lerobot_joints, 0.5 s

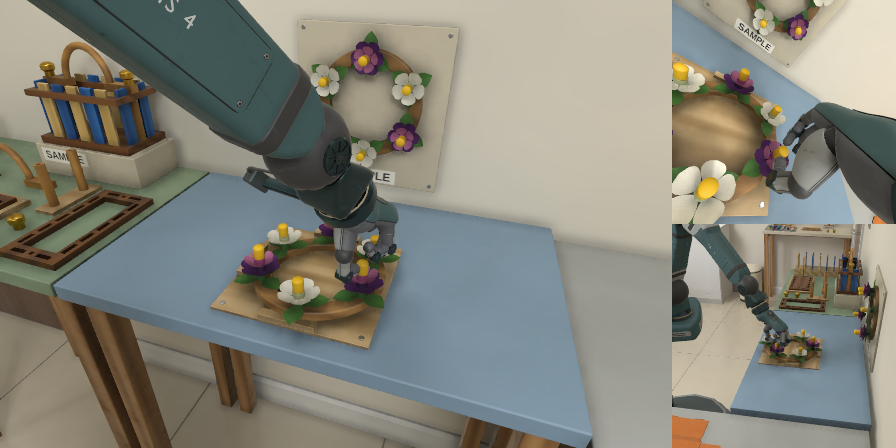R joints 44 11 122 9 0, 429 -337 69, 0 0 -100, 71 -70 0, 11, tips 17 28 106, 18 66 108, 6 43 75. Torso joints 487. Base. Camera -1 -281 407, 85 -4 -52, -4 -100 2
{"j1.pos": 44.2, "j2.pos": 11.5, "j3.pos": 122.1, "j4.pos": 9.5, "j5.pos": 0.3, "grip.pos": 12, "thumb_x.pos": 17.2, "thumb_y.pos": 28.3, "thumb_z.pos": 106.3, "index_x.pos": 17.5, "index_y.pos": 65.5, "index_z.pos": 107.7, "middle_x.pos": 6.5, "middle_y.pos": 43.3, "middle_z.pos": 74.7, "t1.pos": 486.8, "forward.pos": 0.0, "left.pos": 0.0, "turn_left.pos": 0.0}

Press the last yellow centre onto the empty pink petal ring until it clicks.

{"j1.pos": 44.1, "j2.pos": 11.8, "j3.pos": 122.2, "j4.pos": 9.0, "j5.pos": 0.3, "grip.pos": 4, "thumb_x.pos": 17.2, "thumb_y.pos": 33.3, "thumb_z.pos": 106.3, "index_x.pos": 17.5, "index_y.pos": 60.5, "index_z.pos": 107.7, "middle_x.pos": 6.5, "middle_y.pos": 43.3, "middle_z.pos": 74.1, "t1.pos": 486.8, "forward.pos": -0.1, "left.pos": 0.0, "turn_left.pos": 0.0}
